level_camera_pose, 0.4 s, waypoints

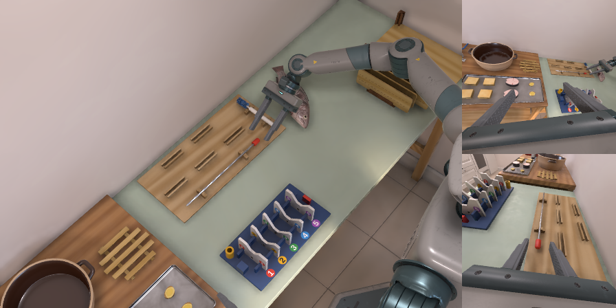R 49 1558 1103, -52 64 -56, -73 0 68, 55. L -106 1308 388, -40 60 70, 66 -35 67, 128. Base. Camera 1619, -3 84 55, 100 3 0
R512890526448564444427500568055 L474827347460560570566465567128 B500500500

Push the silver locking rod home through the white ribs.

R509897522447564444427500569045
